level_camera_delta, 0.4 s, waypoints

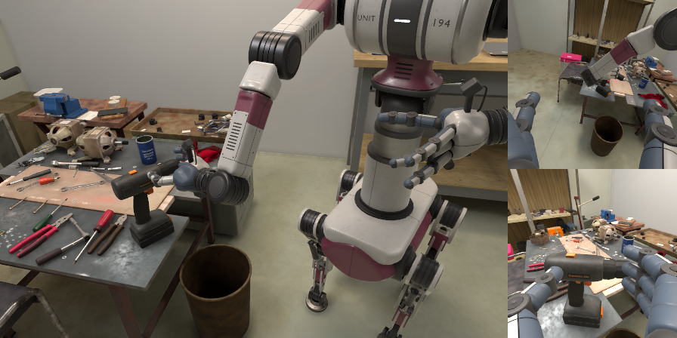R -246 464 766, -74 13 66, 66 -5 75, 75, tips 0 -47 145, 23 46 147, 0 46 147, -23 46 147. L 239 291 554, -97 18 16, 15 -10 98, 126, tips 0 76 145, 23 -102 129, 0 -74 147, -23 -102 129. Camera 1319, -2 53 85, 100 4 0

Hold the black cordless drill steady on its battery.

R498500498498505506501t500500500i500500500m500500500r500500500 L500500500500500500500t500500500i500499500r500499500
